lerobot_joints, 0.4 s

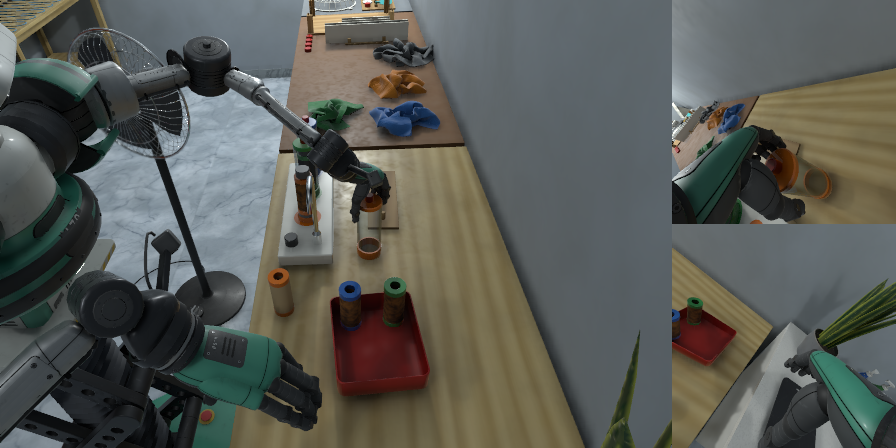R joints 72 80 -55 134 -112 80 -127, 421 -251 304, 0 0 -100, 100 0 0, 96, tips 15 -12 123, 21 106 124, 4 106 125, -13 107 122, -28 104 102. L joints 93 47 -106 91 52 -78 99, 576 282 141, -1 1 -100, -70 -71 0, 74, tips 15 -2 124, 21 -92 126, 4 -91 125, -13 -90 121, -27 -90 109. Torso joints 312. Base. Camera 532 -521 806, -3 75 -66, 100 0 -4
{"right_j1.pos": 72.0, "right_j2.pos": 80.1, "right_j3.pos": -54.5, "right_j4.pos": 133.7, "right_j5.pos": -112.0, "right_j6.pos": 80.0, "right_j7.pos": -127.4, "right_grip.pos": 100, "right_thumb_x.pos": 15.0, "right_thumb_y.pos": -12.1, "right_thumb_z.pos": 123.1, "right_index_x.pos": 21.1, "right_index_y.pos": 105.7, "right_index_z.pos": 124.2, "right_middle_x.pos": 4.0, "right_middle_y.pos": 106.3, "right_middle_z.pos": 125.3, "right_ring_x.pos": -12.5, "right_ring_y.pos": 106.7, "right_ring_z.pos": 121.6, "right_little_x.pos": -28.1, "right_little_y.pos": 104.4, "right_little_z.pos": 102.2, "left_j1.pos": 93.4, "left_j2.pos": 46.9, "left_j3.pos": -105.7, "left_j4.pos": 91.2, "left_j5.pos": 51.7, "left_j6.pos": -78.0, "left_j7.pos": 99.0, "left_grip.pos": 77, "left_thumb_x.pos": 14.7, "left_thumb_y.pos": -2.4, "left_thumb_z.pos": 124.4, "left_index_x.pos": 21.0, "left_index_y.pos": -91.9, "left_index_z.pos": 125.6, "left_middle_x.pos": 3.7, "left_middle_y.pos": -90.7, "left_middle_z.pos": 125.2, "left_ring_x.pos": -12.6, "left_ring_y.pos": -90.3, "left_ring_z.pos": 121.4, "left_little_x.pos": -27.0, "left_little_y.pos": -89.8, "left_little_z.pos": 108.9, "t1.pos": 311.9, "forward.pos": 0.0, "left.pos": 0.0, "turn_left.pos": 0.0}

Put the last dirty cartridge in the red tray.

{"right_j1.pos": 72.1, "right_j2.pos": 80.0, "right_j3.pos": -54.5, "right_j4.pos": 133.7, "right_j5.pos": -112.0, "right_j6.pos": 80.1, "right_j7.pos": -127.4, "right_grip.pos": 100, "right_thumb_x.pos": 14.9, "right_thumb_y.pos": -12.0, "right_thumb_z.pos": 123.1, "right_index_x.pos": 21.1, "right_index_y.pos": 105.6, "right_index_z.pos": 124.3, "right_middle_x.pos": 3.9, "right_middle_y.pos": 106.3, "right_middle_z.pos": 125.3, "right_ring_x.pos": -12.6, "right_ring_y.pos": 106.7, "right_ring_z.pos": 121.6, "right_little_x.pos": -28.2, "right_little_y.pos": 104.3, "right_little_z.pos": 102.2, "left_j1.pos": 100.6, "left_j2.pos": 49.7, "left_j3.pos": -104.4, "left_j4.pos": 94.9, "left_j5.pos": 56.3, "left_j6.pos": -81.7, "left_j7.pos": 93.4, "left_grip.pos": 63, "left_thumb_x.pos": 15.3, "left_thumb_y.pos": -12.2, "left_thumb_z.pos": 124.4, "left_index_x.pos": 20.9, "left_index_y.pos": -84.9, "left_index_z.pos": 125.6, "left_middle_x.pos": 3.7, "left_middle_y.pos": -84.8, "left_middle_z.pos": 125.2, "left_ring_x.pos": -12.6, "left_ring_y.pos": -86.4, "left_ring_z.pos": 121.4, "left_little_x.pos": -27.1, "left_little_y.pos": -87.5, "left_little_z.pos": 109.4, "t1.pos": 311.9, "forward.pos": 0.0, "left.pos": 0.0, "turn_left.pos": 0.0}
